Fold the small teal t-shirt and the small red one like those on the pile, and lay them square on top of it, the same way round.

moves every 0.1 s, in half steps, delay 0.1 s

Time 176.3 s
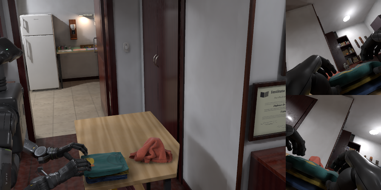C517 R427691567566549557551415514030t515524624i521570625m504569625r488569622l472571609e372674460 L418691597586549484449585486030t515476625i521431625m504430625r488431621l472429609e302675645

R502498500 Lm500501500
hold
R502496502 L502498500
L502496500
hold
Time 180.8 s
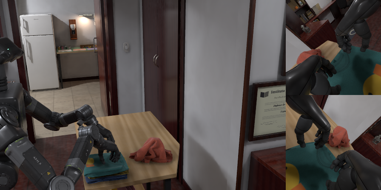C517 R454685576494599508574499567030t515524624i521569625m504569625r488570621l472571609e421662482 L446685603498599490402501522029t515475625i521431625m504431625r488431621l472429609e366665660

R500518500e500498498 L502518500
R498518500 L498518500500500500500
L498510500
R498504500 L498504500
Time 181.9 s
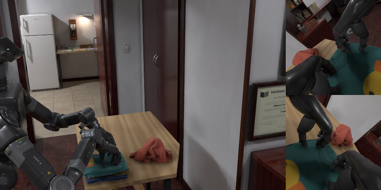C517 R454689576493599508573500568030t515524624i521569625m504569625r488570621l472571609e420663482 L447689603498599490403500523029t515475625i521431625m504431625r488431621l472429609e365666660

R496498498
hold
R498498500
hold
R500500502 L498502498
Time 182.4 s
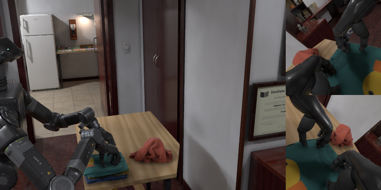C517 R454689576493599508573500568030t515524624i521569625m504569625r488570621l472571609e420663481 L446689603498599490403500523029t515475625i521431625m504431625r488431621l472429609e365666660

R500506500 L498506498
R498512500 L498510500
R498512498 L500512500
R498512500 L500512500
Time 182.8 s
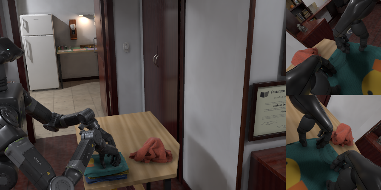C517 R454691576493599508573500568030t515524624i521569625m504569625r488570621l472571609e420663481 L446691603498599490403500523029t515475625i521431625m504431625r488431621l472429609e364666659

R498512500 L498512500
R500510500 L498512500
R502508500 L502510502
R506506501 L506508503
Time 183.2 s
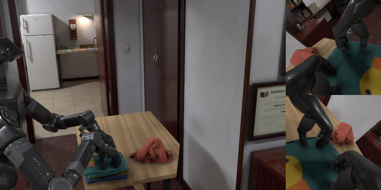C517 R454693576493599508573499568029t515524624i521569625m504569625r488569621l472571609e419664481 L447693603498599490403501523028t515475624i521431625m504432625r488431621l472429609e363667659

R508506503 L508506503i501500501m499498501
R512504503t500501500m500501501 L510506503t499500500
R514504502 L512506503
R516504502 L513506506i500497501
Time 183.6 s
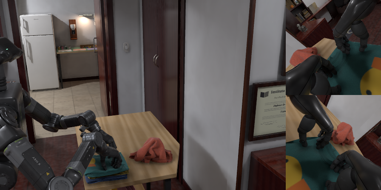C517 R455693576493599508573500568029t515524624i521568625m504567624r488569621l472571609e419664482 L448693603498599490403501523028t515476625i522434625m504433624r488431621l472429609e364667659

R516504502i501501501m499503502 L515506506i500496501m500496502
R516504502 L515506506i500495501
R516504502t499502500m499504502 L515506506t499498500
R516504504t499503500 L516506504t499498499i500495500m500496501
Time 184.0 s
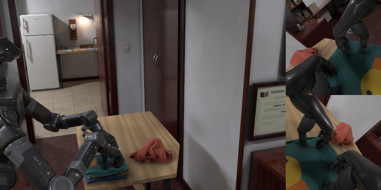C517 R458693577493599508573499568029t516524624i521568626m504567625r488569621l472571609e420663483 L450693604498599490403501523029t515476625i521433625m504432625r488431621l472429609e366666658

R516506504m500505501 L516506504i499495500
R512506501i500502500 L512506503t499498499i499494500
R508504501m500506502 Li499495501
L504506502m500496502
